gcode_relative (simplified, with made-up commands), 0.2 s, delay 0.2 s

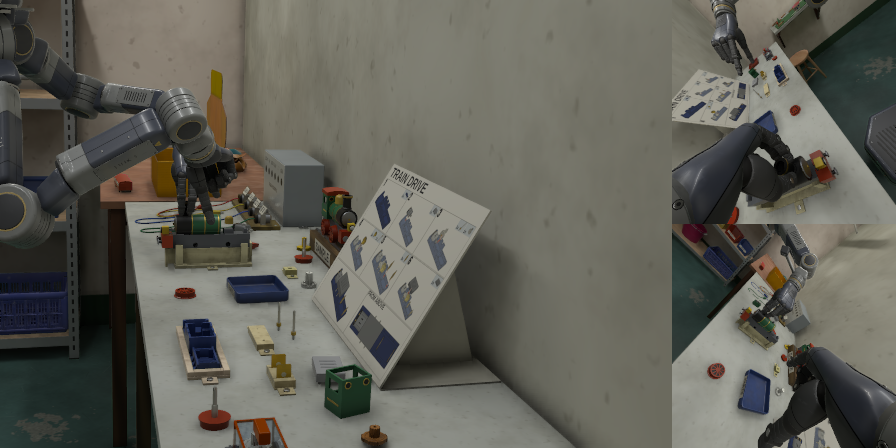R 470 -216 201, 30 14 -94, 21 96 21, 72, tips 15 -12 123, 15 106 124, 6 43 74, -10 40 67, -21 39 60. L 449 101 130, 0 1 -100, -11 99 1, 13, tips 17 -33 124, 24 -60 125, 6 -61 125, -10 -42 60, -21 -41 54. Base. Camera 269 -1730 517, 27 94 -22, 96 -27 5

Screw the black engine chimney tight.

T1 G91 G1 X0.0 Y0.0 Z0.0 A0.0 B0.0 C0.0 S71.6
T2 G91 G1 X0.0 Y-0.4 Z0.8 A-0.4 B0.3 C-22.6 S0.0
T2 M100 (thumb) -1.2 0.1 0.4
